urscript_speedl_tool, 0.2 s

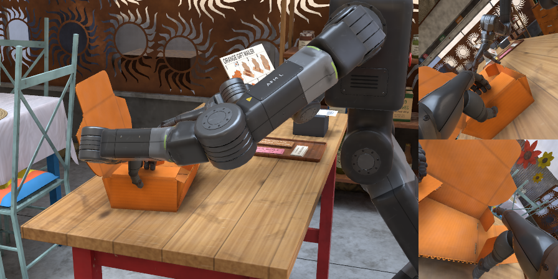R -76 491 1527, -24 97 7, -89 -25 37, 96, tips 14 -24 115, 24 133 108, 4 139 114, -16 136 106, -36 119 89. L -155 487 1313, 15 89 43, -34 46 -82, 45, tips 15 -17 124, 21 -77 125, 4 -77 125, -13 -77 122, -28 -79 109. Base. Camera 574, 0 29 96, 100 0 0

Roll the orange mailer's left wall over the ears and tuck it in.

speedl(in_tool([-0.006, 0.000, 0.007, 0.10, 0.04, -0.08]), a=5) # right
rq_move(0) # right
set_thumb([0.000, 0.000, 0.000]) # right
set_index([0.005, 0.007, -0.009]) # right
set_middle([0.000, 0.013, -0.007]) # right
set_ring([0.000, 0.000, 0.000]) # right
set_little([0.004, -0.003, 0.007]) # right
speedl(in_tool([0.000, 0.000, 0.000, 0.00, 0.00, 0.00]), a=5) # left
rq_move(136) # left
set_thumb([0.000, 0.000, 0.000]) # left
set_index([0.000, 0.000, 0.000]) # left
set_middle([0.000, 0.000, 0.000]) # left
set_ring([0.000, 0.000, 0.000]) # left
set_little([0.000, 0.000, 0.000]) # left
set_base([0.000, 0.000, 0.00])
